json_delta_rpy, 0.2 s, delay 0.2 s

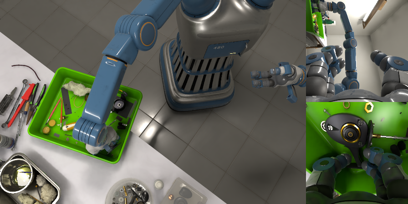R 537 -557 35, 0 0 -100, -55 84 0, 19, tips 0 -22 116, 15 20 117, -15 20 118. L 429 -11 213, 0 -94 34, 16 34 93, 50, tips 0 37 116, 15 -35 117, -15 -35 117. Camera 687 -402 901, -31 4 -95, 14 99 0

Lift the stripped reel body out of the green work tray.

{"left": {"grip": 0.44}}
